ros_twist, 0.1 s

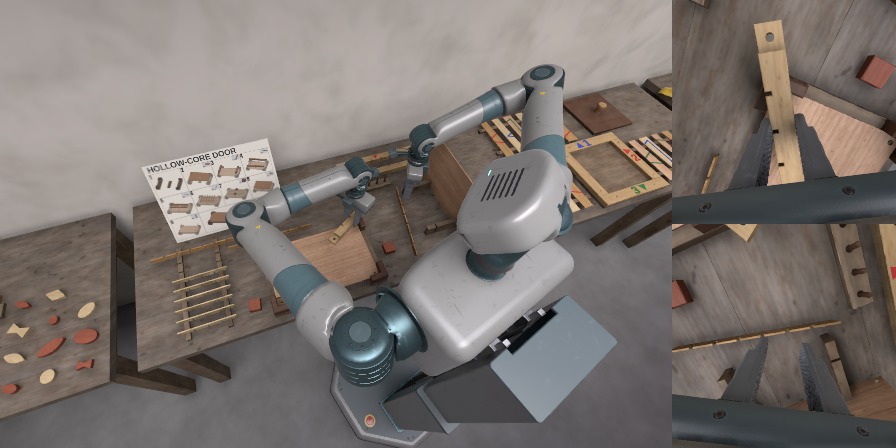R 462 -298 943, 0 0 -100, 71 -71 0, 40. L 482 -63 924, 0 0 -100, -96 -29 0, 27. Base. Camera 15 349 1904, 42 -31 -85, -57 -82 2

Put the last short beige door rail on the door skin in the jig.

right_twist: {linear: {x: 0.000, y: 0.000, z: 0.000}, angular: {x: 0.00, y: 0.00, z: 0.00}}
right_gripper: {position: 0.040}
left_twist: {linear: {x: -0.143, y: 0.011, z: -0.012}, angular: {x: 0.03, y: 0.04, z: 1.59}}
left_gripper: {position: 0.017}
cmd_vel: {linear: {x: 0.000, y: 0.000}, angular: {z: 0.00}}
